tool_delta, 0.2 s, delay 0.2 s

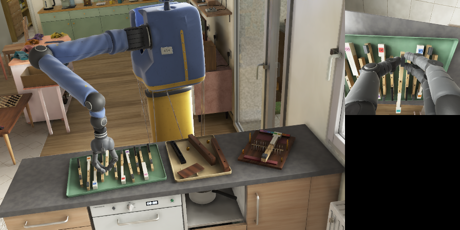R -415 1030 1501, -3 100 -1, -99 -3 -16, 4, tips 0 -13 176, 15 13 177, -15 13 178. Base. Camera 1131, -4 45 89, 100 8 0

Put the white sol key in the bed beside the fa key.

R500487446500500501496t500527486i500479490m500478490
